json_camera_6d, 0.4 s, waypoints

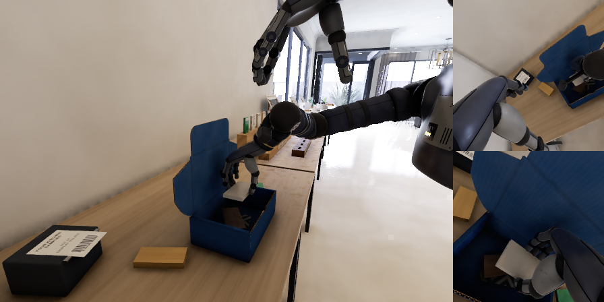R 36 98 617, 0 96 27, -90 -12 41, 49, tips 16 14 124, 21 78 126, 4 79 125, -12 78 122, -27 74 109. L 113 -112 339, 0 96 26, 92 10 -37, 96, tips 15 12 123, 21 -106 124, 4 -106 125, -13 -107 122, -28 -104 102. Base. Camera 1228, 0 -96 -26
{"right": {"position": [0.036, 0.098, 0.617], "rotation": [-0.431, 0.246, -0.868, -0.903, -0.122, 0.413], "gripper": 0.049, "thumb": [0.016, 0.014, 0.124], "index": [0.021, 0.078, 0.126], "middle": [0.004, 0.079, 0.125], "ring": [-0.012, 0.078, 0.122], "little": [-0.027, 0.074, 0.109]}, "left": {"position": [0.113, -0.112, 0.339], "rotation": [0.387, -0.244, 0.889, 0.922, 0.100, -0.374], "gripper": 0.096, "thumb": [0.015, 0.012, 0.123], "index": [0.021, -0.106, 0.124], "middle": [0.004, -0.106, 0.125], "ring": [-0.013, -0.107, 0.122], "little": [-0.028, -0.104, 0.102]}, "base": [0.000, 0.000, 0.000]}

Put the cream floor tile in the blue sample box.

{"right": {"position": [0.030, 0.105, 0.611], "rotation": [-0.430, 0.239, -0.870, -0.903, -0.127, 0.411], "gripper": 0.035, "thumb": [0.016, 0.037, 0.120], "index": [0.021, 0.064, 0.123], "middle": [0.004, 0.071, 0.123], "ring": [-0.013, 0.075, 0.121], "little": [-0.027, 0.073, 0.109]}, "left": {"position": [0.114, -0.112, 0.340], "rotation": [0.387, -0.244, 0.889, 0.922, 0.100, -0.374], "gripper": 0.096, "thumb": [0.015, 0.012, 0.123], "index": [0.021, -0.106, 0.124], "middle": [0.004, -0.106, 0.125], "ring": [-0.013, -0.107, 0.122], "little": [-0.028, -0.104, 0.102]}, "base": [0.000, 0.000, 0.001]}
